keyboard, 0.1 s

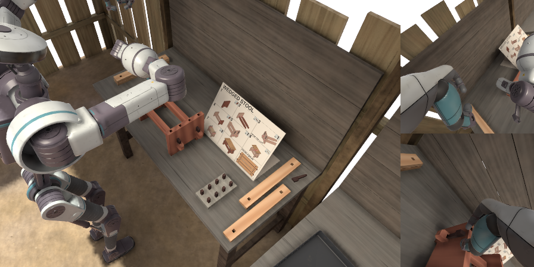R -242 1131 1238, 28 90 -32, 83 -7 55, 16, tips 21 33 153, 23 84 155, 9 54 90. L -395 812 1397, 0 100 0, -97 0 -23, 19, tips 24 -31 133, 26 -86 135, 8 -54 93. Base. Camera 1323, 0 79 61, 100 0 0

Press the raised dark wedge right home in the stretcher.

R> a3 s3 k1 q1 j1 middle 0 0 2
